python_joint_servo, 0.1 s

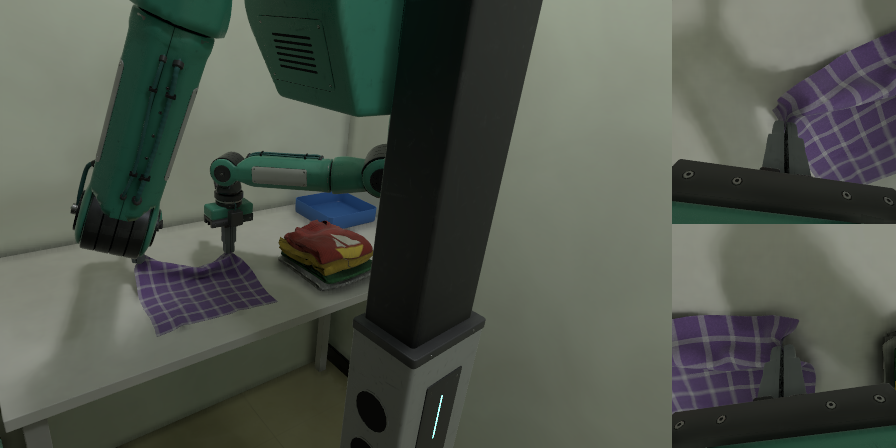R joints 15 0 -40 74 9 -85 41, 488 -10 64, 1 -1 -100, -5 -100 0, 2. L joints 14 14 -26 80 19 -85 -26, 529 201 74, 2 -2 -100, -75 -67 0, 2. Torso joints 920. Base. Camera -474 533 603, 67 -63 -38, -66 -75 9
right.servo_j([0.270, -0.003, -0.700, 1.290, 0.157, -1.492, 0.721])
right.gripper.move(0.002)
left.servo_j([0.239, 0.244, -0.455, 1.393, 0.332, -1.487, -0.456])
left.gripper.move(0.002)
torso.move(0.920)
base.move(0.000, 0.000, 0.000)

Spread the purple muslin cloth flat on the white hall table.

right.servo_j([0.299, -0.019, -0.689, 1.210, 0.175, -1.457, 0.700])
right.gripper.move(0.000)
left.servo_j([0.278, 0.222, -0.466, 1.297, 0.324, -1.453, -0.469])
left.gripper.move(0.000)
